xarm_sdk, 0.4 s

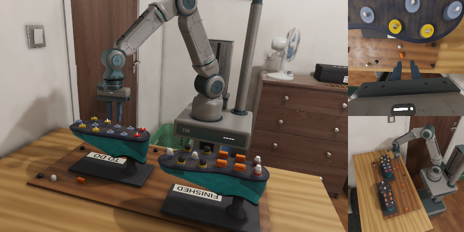R 423 -291 971, 2 1 -100, 16 -99 0, 23. Base. Camera 1203 183 1334, -89 -27 -36, -31 95 6
arm.set_servo_cartesian([423.5, -290.7, 971.5, -179.7, -1.3, 9.3])
arm.set_gripper_position(178)
base.move(0.0, 0.0, 0.0)

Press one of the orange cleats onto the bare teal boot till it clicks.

arm.set_servo_cartesian([408.6, -273.2, 884.5, -179.6, 0.0, 14.1])
base.move(-0.1, 0.0, 0.0)
